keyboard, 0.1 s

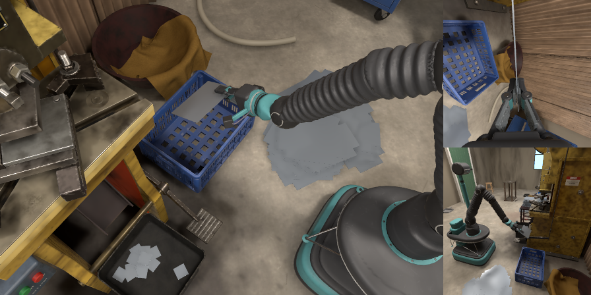R 35 812 603, -65 48 59, -36 -88 32, 0. Camera 1332, 4 89 46, 100 -4 0

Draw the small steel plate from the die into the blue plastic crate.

> a5 f23 w16 k1 l2 x1
